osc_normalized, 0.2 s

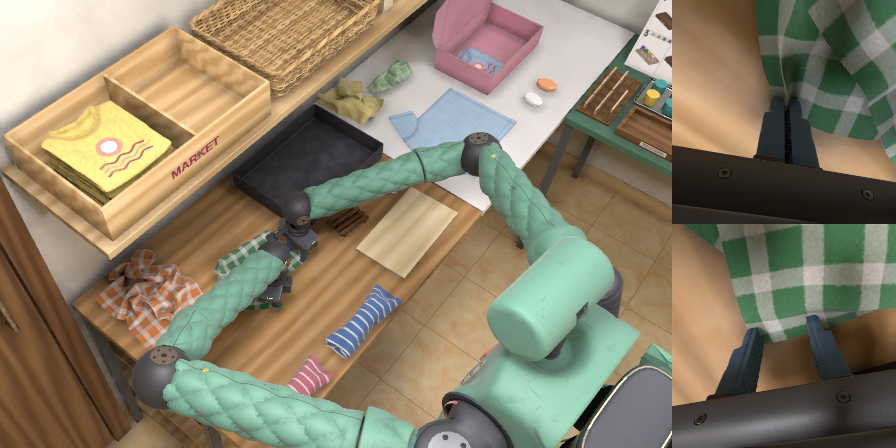R 799 -112 819, 4 0 -100, 100 -1 4, 40. L 730 42 814, 0 0 -100, 56 -83 0, 2. Base. Camera -25 700 2474, 39 -46 -80, -73 -68 4

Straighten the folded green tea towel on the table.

[0.000, 0.003, -0.012, 0.000, 0.000, 0.000, 0.27, 0.000, 0.000, 0.000, 0.000, 0.000, 0.000, 1.00, 0.000, 0.000, 0.000]
